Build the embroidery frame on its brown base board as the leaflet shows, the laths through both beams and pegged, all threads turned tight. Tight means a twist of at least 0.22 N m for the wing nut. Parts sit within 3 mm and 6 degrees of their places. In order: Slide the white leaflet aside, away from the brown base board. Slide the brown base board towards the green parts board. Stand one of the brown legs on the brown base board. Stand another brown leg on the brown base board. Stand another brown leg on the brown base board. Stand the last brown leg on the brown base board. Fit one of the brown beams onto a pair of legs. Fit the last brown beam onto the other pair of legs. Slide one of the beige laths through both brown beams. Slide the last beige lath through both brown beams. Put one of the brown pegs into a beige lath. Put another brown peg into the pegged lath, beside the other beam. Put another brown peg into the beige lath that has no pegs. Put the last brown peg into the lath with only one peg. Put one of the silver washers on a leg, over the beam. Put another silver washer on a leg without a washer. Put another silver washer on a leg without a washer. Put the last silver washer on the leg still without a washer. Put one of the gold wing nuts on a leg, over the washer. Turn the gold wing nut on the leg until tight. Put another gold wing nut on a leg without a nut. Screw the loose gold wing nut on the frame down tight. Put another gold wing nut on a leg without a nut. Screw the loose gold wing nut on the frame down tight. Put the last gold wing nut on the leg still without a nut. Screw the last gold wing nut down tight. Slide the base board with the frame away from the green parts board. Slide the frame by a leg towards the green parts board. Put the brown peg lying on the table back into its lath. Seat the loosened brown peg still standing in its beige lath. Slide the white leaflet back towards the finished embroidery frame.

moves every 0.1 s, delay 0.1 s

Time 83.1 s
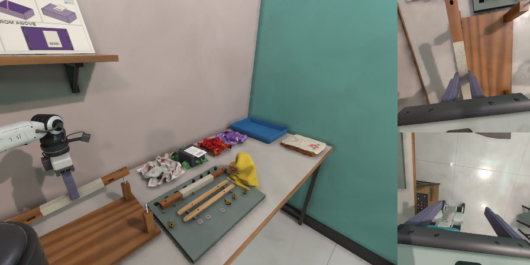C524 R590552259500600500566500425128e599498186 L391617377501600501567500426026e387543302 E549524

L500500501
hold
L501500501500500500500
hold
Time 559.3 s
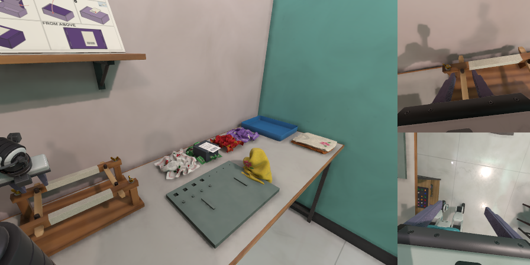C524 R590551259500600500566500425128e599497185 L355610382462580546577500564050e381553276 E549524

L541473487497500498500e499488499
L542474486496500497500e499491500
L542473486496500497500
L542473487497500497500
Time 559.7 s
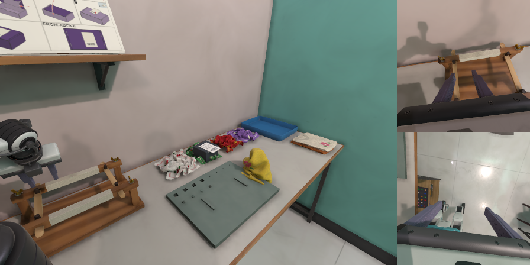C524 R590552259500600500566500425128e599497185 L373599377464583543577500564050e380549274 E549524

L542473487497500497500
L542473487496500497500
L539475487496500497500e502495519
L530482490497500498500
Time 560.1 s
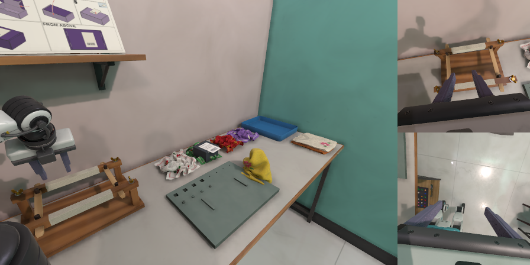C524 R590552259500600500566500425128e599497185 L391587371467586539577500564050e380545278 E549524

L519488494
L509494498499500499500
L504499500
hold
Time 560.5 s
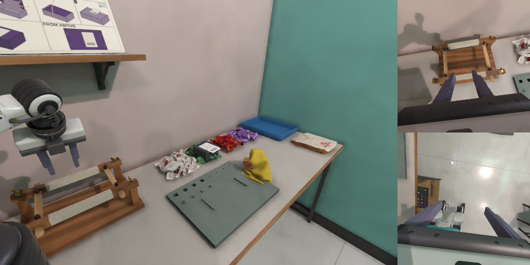C524 R590552259500600500566500425128e599497185 L400581367469587537577500564050e381544283 E549524

hold
hold
B496500500
B488500500
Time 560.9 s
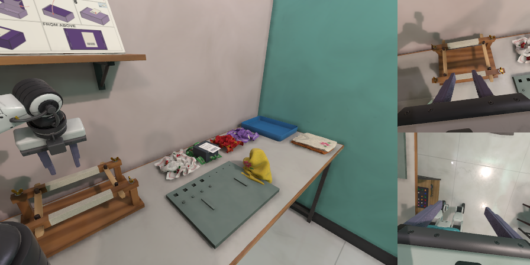C524 R590552259500600500566500425128e599497185 L401581367469588537577500564050e381544283 E549524

B478500499
B469500499
B462500499
B455500499
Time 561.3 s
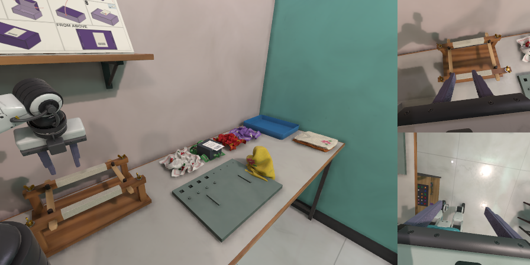C524 R590552259500600500566500425128e599497185 L401581368469588537577500564050e381544283 E549524

B448500499
B443500499
B439500499
B435500499
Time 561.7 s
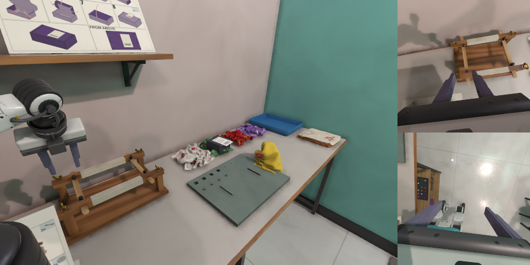C524 R590552259500600500566500425128e602497188 L401581368469588537577500564050e384544285 E549524

B433500498
B432500498
B432500499
B434500499
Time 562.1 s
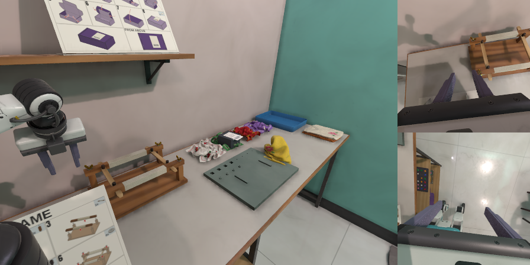C524 R590552259500600500566500425128e599497185 L401581368469588537577500564050e381544283 E549524

B436500499
B440500498
B444500498
B450500499
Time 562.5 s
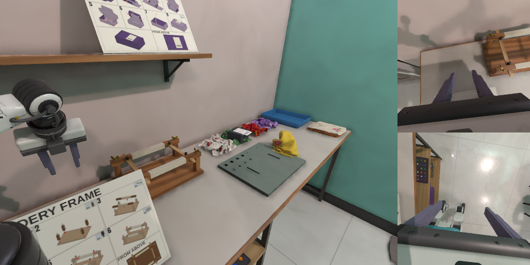C524 R590552259500600500566500425128e599497186 L401581368469588537577500564050e381544283 E549524

B456500500
B464500499
B472500499
B480500500
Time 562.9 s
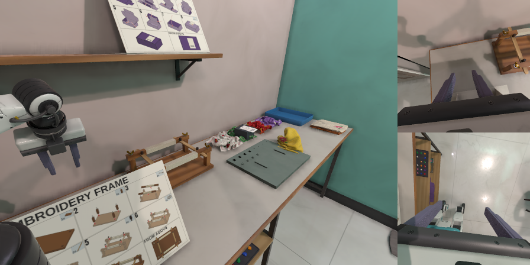C524 R590552259500600500566500425128e599497186 L401581368470588537577500564050e381544283 E549524

B488500500
hold
hold
hold
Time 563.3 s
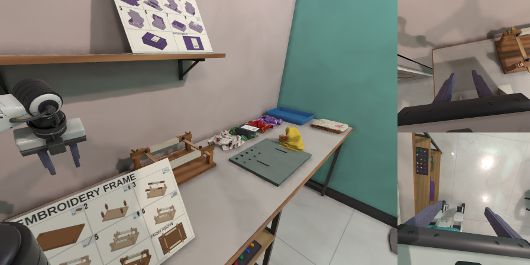C524 R590552259500600500566500425128e599497185 L401581368469588537577500564050e381544283 E549524

hold
hold
L501500500499501499500
L502500499498503499500
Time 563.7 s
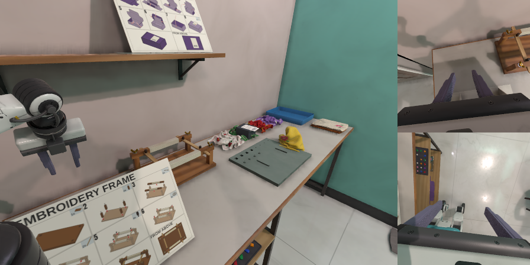C524 R590552259500600500566500425128e599497185 L401581368470588537577500563050e381544283 E549524

L504500498497506498500
L506501497496509496500
L508501497495512495500
L509500497494514494500
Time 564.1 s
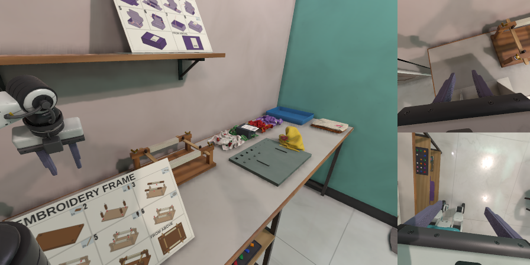C524 R590552259500600500566500425128e599497185 L403581366479592535585499552050e381544282 E549524

L509500497495515494500
L509500496495515494500
L509500496496514494500e500508500
L510500496496514493500
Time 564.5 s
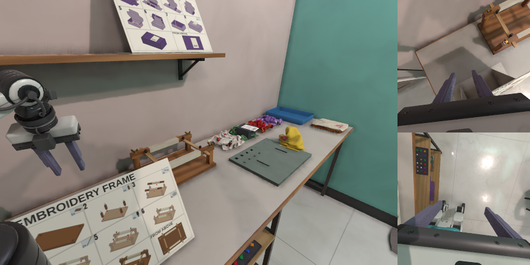C524 R590552259500600500566500425128e599497185 L407581365494595531594495535050e381545282 E549524

L510500496497515493500
L509500496497515493500
L509500496498515493500
L510500496499515493500
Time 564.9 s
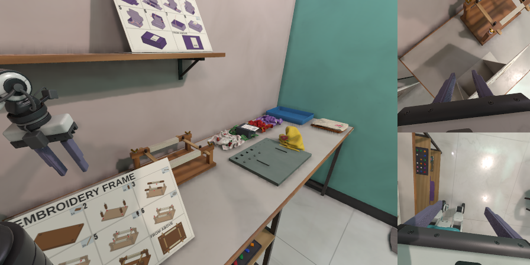C524 R590552259500600500566500425128e599497185 L411581363511596526598486513050e381548282 E549524

L509499496499514493500
L509499496499514493500
L509499497500514492500e501510502
L509499497501514492500e502512504
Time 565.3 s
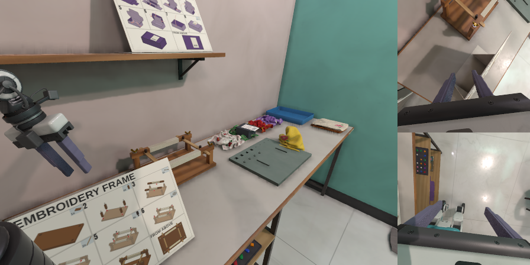C524 R590552259500600500566500425128e599497185 L416580361529594520596473488050e381552283 E549524

L509499496502514492500e502509503
L510499496502514492500e500502498
L509499495502514492500e499497497
L508498496503514491500e500502499
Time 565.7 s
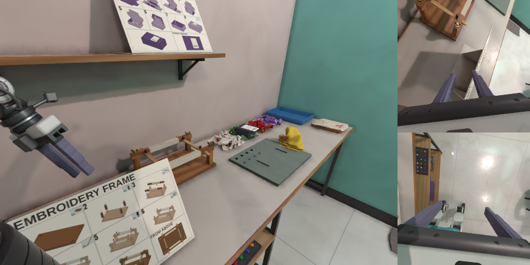C524 R590552259500600500566500425128e599498185 L420580359544589515587463467050e381554283 E549524

L508498496504513491500
L509498496504513491500
L509498496505513491500
L509498496505512491500e501505501
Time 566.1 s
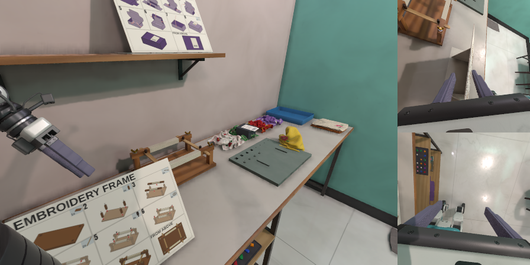C524 R590552259500600500566500425128e599497185 L423579358557581511574455450050e382556283 E549524

L508501496505511491500e499499496
L507504497505510492500
L505509498503507495500
L503512499502503497500
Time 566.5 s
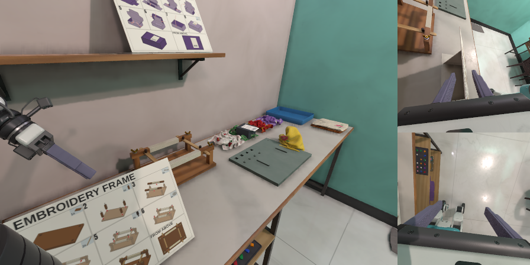C524 R590552259500600500566500425128e599497185 L427580357568573506559451435050e382558282 E549524

L500509499501501499500
hold
hold
hold
L506504501500500500480
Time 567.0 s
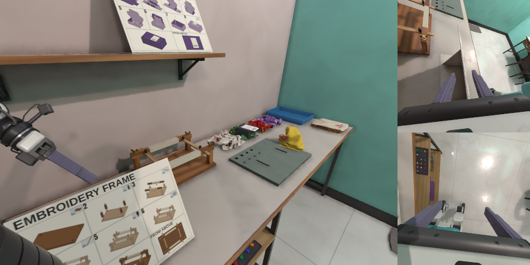C524 R590552259500600500566500425128e599497185 L427583356569572506557451434050e382560281 E549524

L511509501
L515513502
L518515502500499500500
L516514501
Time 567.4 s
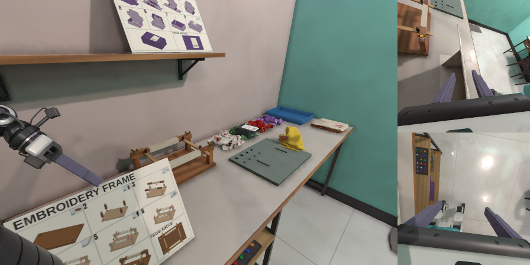C524 R590552259500600500566500425128e599497185 L431587357569572506557451434049e383561281 E549524

L512511501
L509508501e502506501
L506506501
hold
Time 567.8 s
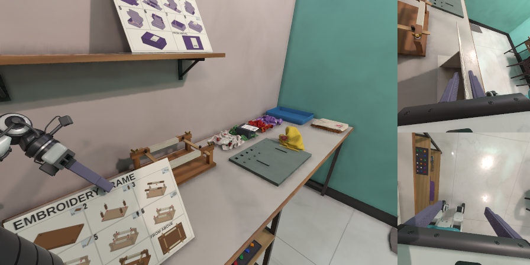C524 R590552259500600500566500425128e599497185 L438592357569572506557451434030e383564281 E549524

hold
hold
L500500500500500500470
hold
hold
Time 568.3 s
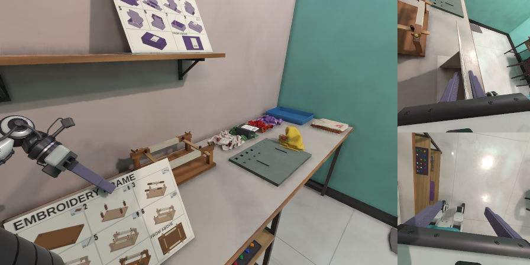C524 R590552259500600500566500425128e599497185 L438593357569572506557451434030e383564281 E549524

hold
hold
hold
hold
hold
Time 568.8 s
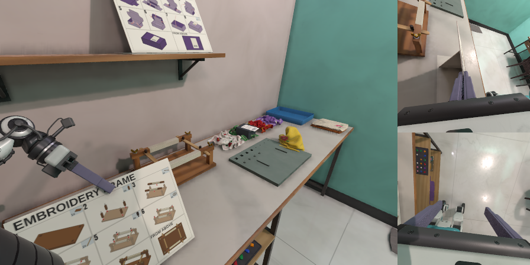C524 R590552259500600500566500425128e599497185 L438593357569572506557451434003e383564281 E549524

L501495500
L503490502
L512491510
L521495519499500499500
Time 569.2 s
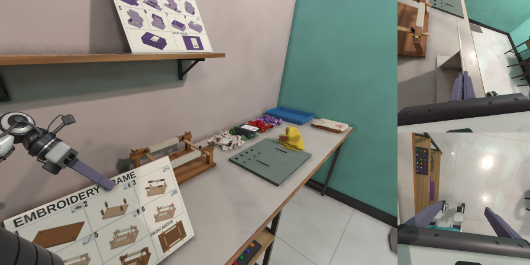C524 R590552259500600500566500425128e599497185 L439591358569572507557451434003e383563282 E549524

L527498524e505497527
L529499526e507497529
L529499527e508494530
L529499526e509492529
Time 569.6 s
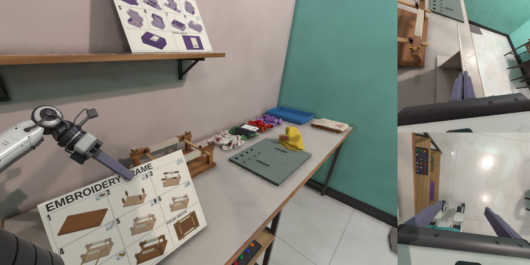C524 R590552259500600500566500425128e599497185 L453590371569572506557451434003e386560297 E549524

L529499526e511491530
L530499527e512489529
L530499527e514490529
L529499526
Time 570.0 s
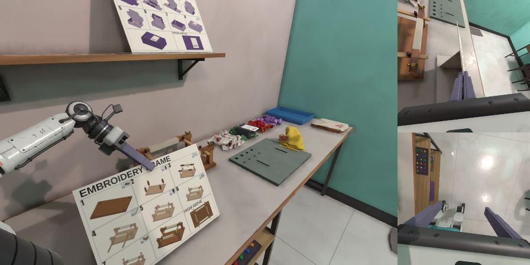C524 R590552259500600500566500425128e599497185 L464590381569572506557451434003e390557307 E549524

L529498526
L530499526
L530499526
L529499526
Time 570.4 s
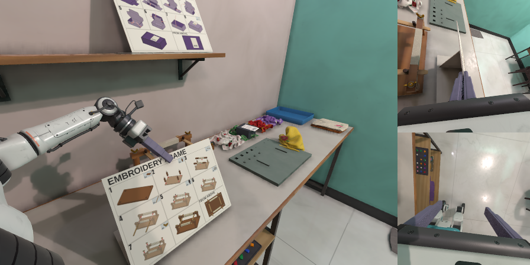C524 R590552259500600500566500425128e599497185 L478590393569572506557450434003e398551320 E549524

L529499526
L529499526
L529499526
L530499527
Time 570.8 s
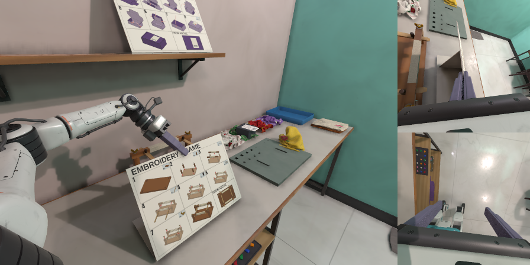C524 R590552259500600500566500425128e599497185 L492590406569572506557450434003e413543334 E549524

L530499526
L529499526e542489521
L529499527
L528498526
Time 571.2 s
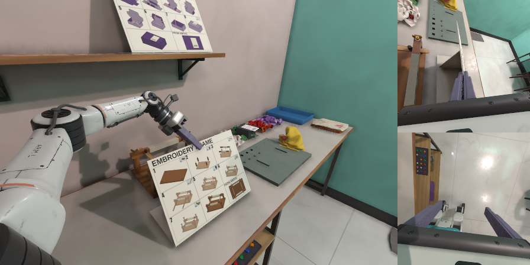C524 R590552259500600500566500425128e599497185 L504590417570572505556450434003e427540342 E549524

L522502519
L514503513
L506505507
L501506501
